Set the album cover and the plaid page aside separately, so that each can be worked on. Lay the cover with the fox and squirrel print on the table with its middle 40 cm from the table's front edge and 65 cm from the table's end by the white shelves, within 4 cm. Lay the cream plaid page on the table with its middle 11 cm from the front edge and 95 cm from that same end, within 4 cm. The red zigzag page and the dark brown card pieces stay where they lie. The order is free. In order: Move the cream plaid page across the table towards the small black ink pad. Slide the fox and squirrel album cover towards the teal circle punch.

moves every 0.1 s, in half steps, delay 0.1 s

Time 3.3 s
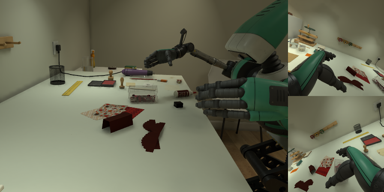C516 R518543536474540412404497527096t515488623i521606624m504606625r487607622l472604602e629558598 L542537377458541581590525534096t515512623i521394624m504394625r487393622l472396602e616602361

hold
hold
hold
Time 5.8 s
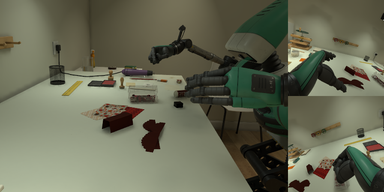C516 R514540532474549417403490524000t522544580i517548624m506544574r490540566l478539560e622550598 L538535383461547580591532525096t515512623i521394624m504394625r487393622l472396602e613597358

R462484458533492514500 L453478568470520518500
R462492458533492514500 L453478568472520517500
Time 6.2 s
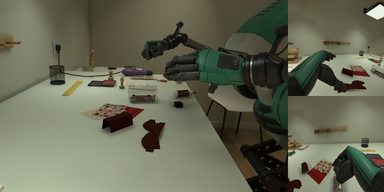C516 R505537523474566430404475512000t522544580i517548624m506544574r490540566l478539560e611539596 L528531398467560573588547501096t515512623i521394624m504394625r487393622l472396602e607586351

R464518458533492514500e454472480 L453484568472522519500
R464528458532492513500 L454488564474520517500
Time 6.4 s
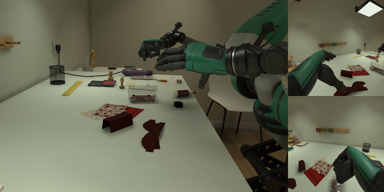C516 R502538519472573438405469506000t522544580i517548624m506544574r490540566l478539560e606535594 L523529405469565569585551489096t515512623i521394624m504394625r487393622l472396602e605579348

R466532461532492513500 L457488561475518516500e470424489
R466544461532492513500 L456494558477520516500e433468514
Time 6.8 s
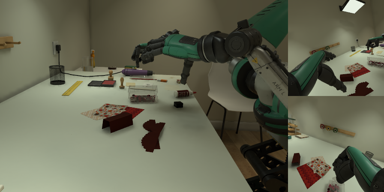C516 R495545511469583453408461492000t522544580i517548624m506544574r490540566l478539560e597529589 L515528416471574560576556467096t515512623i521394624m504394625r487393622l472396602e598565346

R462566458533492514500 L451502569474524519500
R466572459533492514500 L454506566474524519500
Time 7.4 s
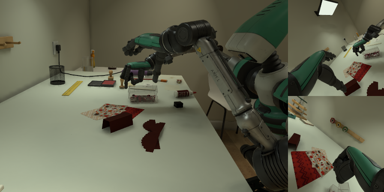C516 R484566501461589478415456470000t521544580i517548624m506544574r490540566l478539560e583526579 L500531436470584546553555435096t515512623i521394624m504394625r487393622l472396602e572565362

R495508494505498504500 L454530559477522521500
R502500501 L454534558479522523500
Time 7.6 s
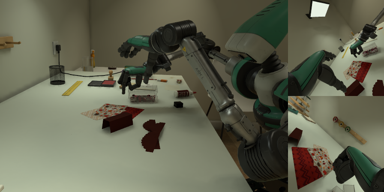C516 R482570499459590483417456467000t522544580i517548624m506544574r490540566l478539560e580527577 L495533442468585541543552426096t515512623i521394624m504394625r487393622l472396602e566564368

L454540558479524523500
L452546557479524523500
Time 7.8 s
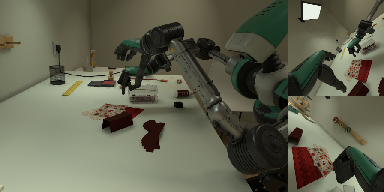C516 R482570499458589483417455467000t522544580i517548624m506544574r490540566l478539560e580527577 L490537447465586537533549419096t515512623i521394624m504394625r487393622l472396602e562564373

L452550557479524523500
L453552555479524523500
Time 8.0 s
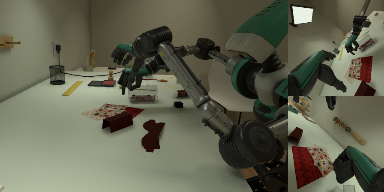C516 R482570499459589483417455467000t522544580i517548624m506544574r490540566l478539560e580527577 L485541453462586534522544413096t515512623i521394624m504394625r487393622l472396602e559564378

L453554553478524525500
L452560551478522525500
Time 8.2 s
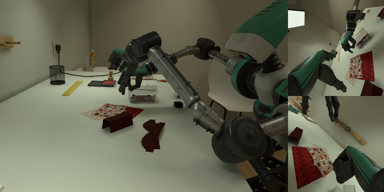C516 R482570499459589483417455467000t522544580i517548624m506544574r490540566l478539560e580527577 L480547459458585531511539408096t515512623i521394624m504394625r487393622l472396602e556564384

L452564551480522525500
L454566551480522525500
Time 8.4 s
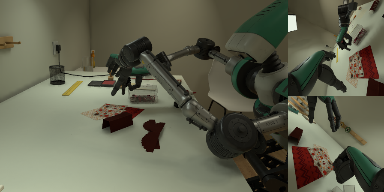C516 R482570499459589483417455467000t522544580i517548624m506544574r490540566l478539560e580527577 L475552464453584528500532405096t515512623i521394624m504394625r487393622l472396602e554564389

L456566550480520525500
L461558543483518524500
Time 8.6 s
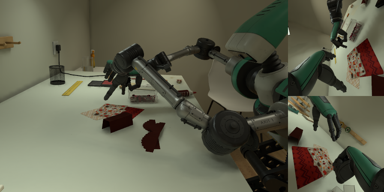C516 R482570499459589483417455467000t522544580i517548624m506544574r490540566l478539560e580527577 L470559469448581527490525404096t515512623i521394624m504394625r487393622l472396602e552565395

L467550534486514521500
L479530521490510512500
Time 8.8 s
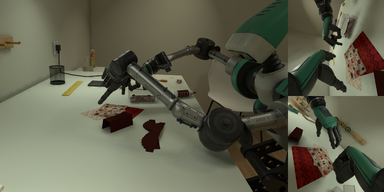C516 R482570499459589483417455467000t522544580i517548624m506544574r490540566l478539560e580527577 L466565473444579525482518403096t515512623i521394624m504394625r487393622l472396602e551565400

L493510508496504505500
L500498500
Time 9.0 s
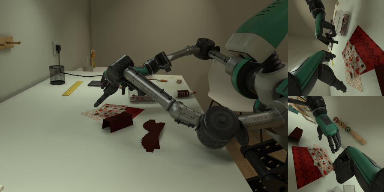C516 R482570499459589483417455467000t522544580i517548624m506544574r490540566l478539560e580527577 L463569476441577524477513403096t515512623i521394624m504394625r487393622l472396602e550565403

hold
hold
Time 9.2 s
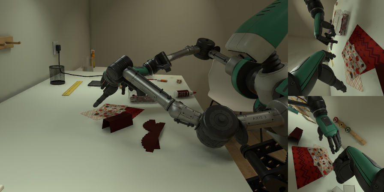C516 R482570499459589483417455467000t522544580i517548624m506544574r490540566l478539560e580527577 L463569476440576524477513404096t515512623i521394624m504394625r487393622l472396602e550565403

Le499488489
L500496500e500474479
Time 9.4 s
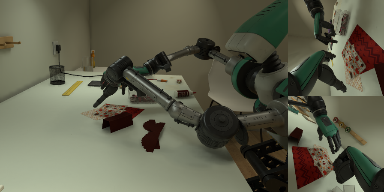C516 R482570499459589483417455467000t522544580i517548624m506544574r490540566l478539560e580527577 L463569476440576524477513404096t515512623i521394624m504394625r487393622l472396602e551565403

L500494500e500462473
Le500460473
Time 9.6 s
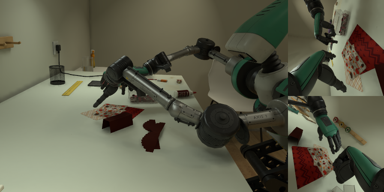C516 R482570499459589483417455467000t521544580i517548624m506544574r490540566l478539560e580527577 L463569476440576524477513404096t515512623i521394624m504394625r487393622l472396602e550562401

Le501460475
L500496500e504460480
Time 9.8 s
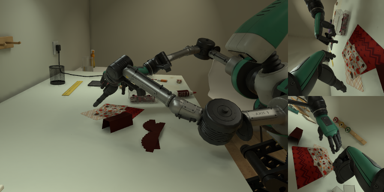C516 R482570499459589483417455467000t522544580i517548624m506544574r490540566l478539560e580528577 L463569476440576524477513404096t515512623i521394624m504394625r487393622l472396602e550558398

Le504458485
Le506458487
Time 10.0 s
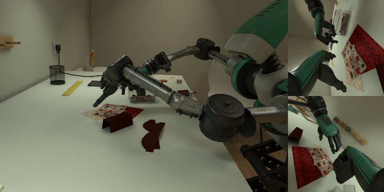C516 R482570499459589483417455467000t522544580i517548624m506544574r490540566l478539560e580528577 L463569476441577524477513404096t515512623i521394624m504394625r487393622l472396602e550554396

Le505458489
L500498500
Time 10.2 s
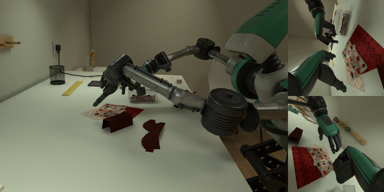C516 R482570499459589483417455467000t522544580i517548624m506544574r490540566l478539560e580527577 L463569476441577524477513404096t515512623i521394624m504394625r487393622l472396602e551550395

hold
hold
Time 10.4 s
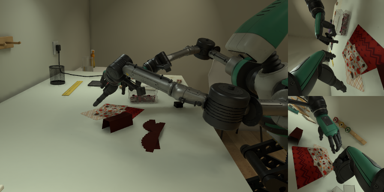C516 R482570499459589483417455467000t522544580i517548624m506544574r490540566l478539560e580528577 L463569476441577524477512403096t515512623i521394624m504394625r487393622l472396602e551547395

hold
R501518488 L500516508
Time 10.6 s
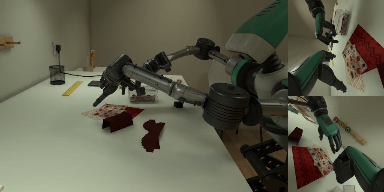C516 R482570499459589483417455467000t521544580i517548624m506544574r490540566l478539560e580528577 L463569476441577524477513404096t515512623i521394624m504394625r487393622l472396602e551547395

R500538479 L497536518e497510510
R500550477 L494548519
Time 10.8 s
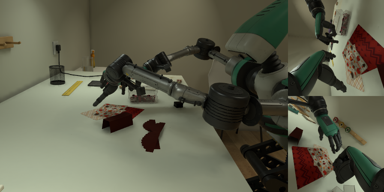C516 R482571498458589483417455467000t521544580i517548624m506544574r490540566l478539560e579528577 L463570476441577524477513404096t515512623i521394624m504394625r487393622l472396602e551547395

R500546485 L497544512499500502500
R502536492 L500534506
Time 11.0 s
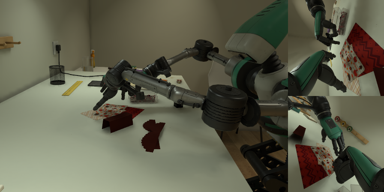C516 R482576496459589483417455467000t521544580i517548624m506544574r490540566l478539560e577530576 L462575478441577524477513404096t515512623i521394624m504394625r487393622l472396602e551549396

R501530496 L501528502
R501524498 L500522500
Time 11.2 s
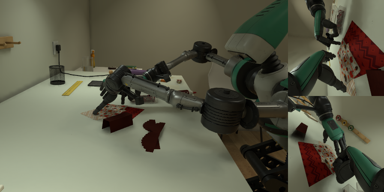C516 R482580495459589483417455467000t521544580i517548624m506544574r490540566l478539560e576532576 L462579479440576524477512404096t515512623i521394624m504394625r487393622l472396602e551551396

R500522500 L500520500
hold
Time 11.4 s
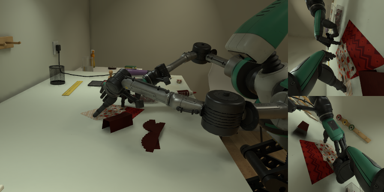C516 R482583494459589483417455467000t521544580i517548624m506544574r490540566l478539560e576533575 L462581479440576524477512404096t514512623i521394624m504394625r487393622l472396602e551552396

Ri500499500 Lt503500500
hold
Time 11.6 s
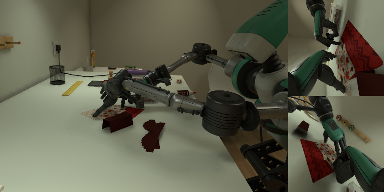C516 R482583495458589482418454467000t521544580i517549624m506544574r490540566l478539560e576534576 L463581479440576524477512404096t512512623i521394624m504394625r487393622l472396602e551552396

Ri500497499 L498508499t505500501
Lt506500501
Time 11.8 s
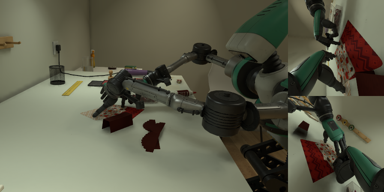C516 R482583494458589482418454467000t521544580i517549625m506544574r490540566l478539560e576534576 L463582479440576524477512404096t511513622i521394624m504394625r487393622l472396602e551552396

Ri501496499 Lt507499501
Ri500497499 L492508491t508499501
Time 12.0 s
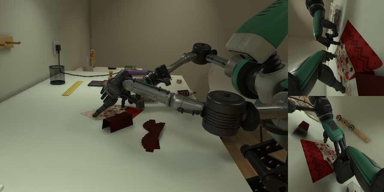C516 R482583494458589482418454467000t521544580i517548624m506544574r490540566l478539560e575534576 L463582479440576524477512403096t511513622i521394624m504394625r487393622l472396602e551552396

L485508479t509499501
L475510464502500501500
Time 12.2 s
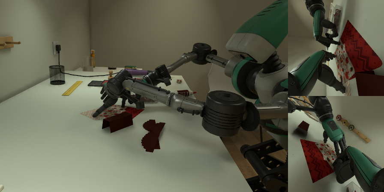C516 R482583494458589482418454467000t521544580i517548624m506544574r490540566l478539560e575534576 L463582479440576524476512404096t512512623i521394624m504394625r487393622l472396602e551552396

Ri500499499 L468510451504500501500t509502500
L463512439
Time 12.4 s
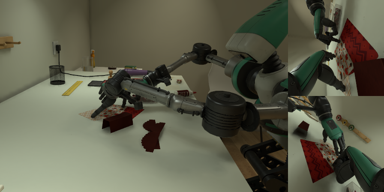C516 R482583494458589482418454467000t521544580i517547624m506544574r490540566l478539560e575534576 L461581476439576524476511404096t513510624i521394624m504394625r487393622l472396602e551553396

L459512426t510503499e499504502
Ri500499499 L459512419e498500506
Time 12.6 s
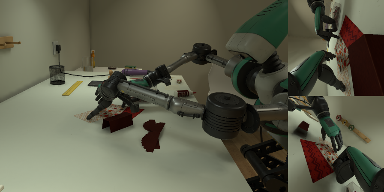C516 R482583494458589482418454467000t521544580i517547624m506544574r490540566l478539560e575534576 L458581471438575525476512404096t513510624i521394624m504394625r487393622l472396602e551554396

L461512418t511504499e499500510
L469516428498500499500t512505499e499500510
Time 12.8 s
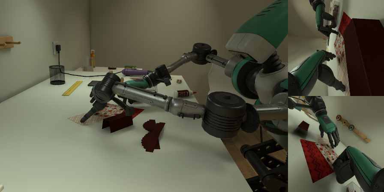C516 R482583494458589482418454467000t521544580i517547624m506544574r490540566l478539560e575534576 L454581463438575524476512404096t513510623i521394624m504394625r487393622l472396602e551553396

L476518439491498502500t510504499e500498506
L481520451489496503500t512504499e500498500
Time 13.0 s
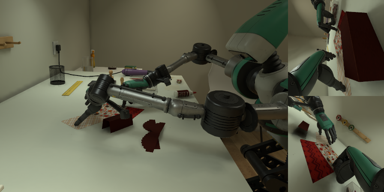C516 R482583494458589482418454467000t521544580i517547624m506544574r490540566l478539560e575534576 L451581457438575524476511404096t513511623i521394624m504394625r487393622l472396602e550553397

L486518461491494502500
L490518470494494498500t512503499
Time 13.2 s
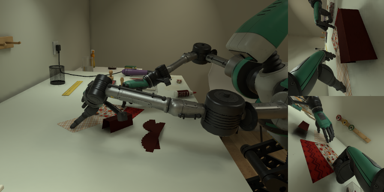C516 R482583494458589482418454467000t521544580i517547624m506544574r490540566l478539560e575534576 L449582452436575520477506403096t514512623i521394624m504394625r487393622l472396602e550552398

hold
hold
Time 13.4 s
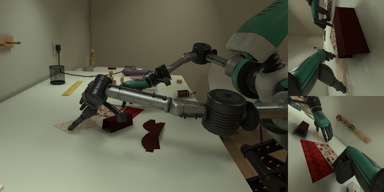C516 R482583494458589482418454467000t521544580i517547624m506544574r490540566l478539560e575534576 L448582449435575517478503402096t514513623i521394624m504394625r487393622l472396602e551552397

Ri500499500 L497514495t512501500
Ri500499500
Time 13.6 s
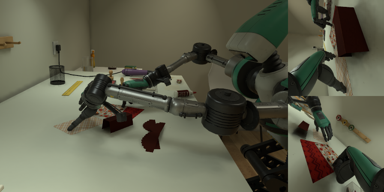C516 R482583494458589482418454467000t521544580i517547624m506544574r490540566l478539560e575534576 L448582448435575516479502402096t515513622i521394624m504394625r487393622l472396602e551552397

Ri500502501 L496514493503496497500
Ri500501500 L495510482503484497500
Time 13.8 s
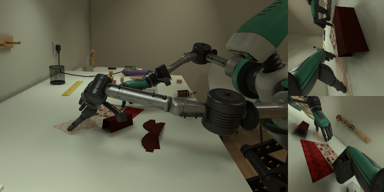C516 R482583494458589482418454467000t521544580i517547624m506544574r490540566l478539560e575534576 L448582448436575516479502402096t515513623i521394624m504394625r487393622l472396602e551552397

R498508499 L496508472503470497500t512500500
R498488499 L495506465503462497500
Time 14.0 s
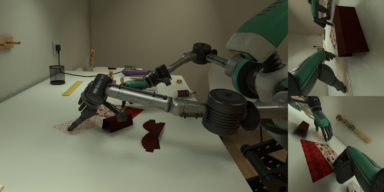C516 R482583495458589482418454467000t521544580i517548625m506544574r490540566l478539560e576534576 L448582448435575514482502402096t515513623i521394624m504394625r487393622l472396602e551552395

R498464499i499502501e504482499 L498508464503460497500
R498430501i500501500 L500508465502460494500
